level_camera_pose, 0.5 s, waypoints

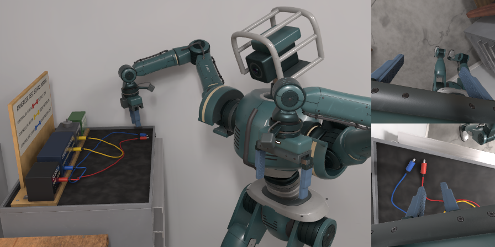R -206 602 1632, 11 99 7, 47 1 -88, 31. L 212 463 854, 0 100 0, -65 0 76, 110. Base. Camera 696, 0 35 94, 100 1 0
R449651658511599507547501412031 L553616464500600500435500576110 B500500500

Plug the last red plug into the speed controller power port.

R453654666513599502509501400031
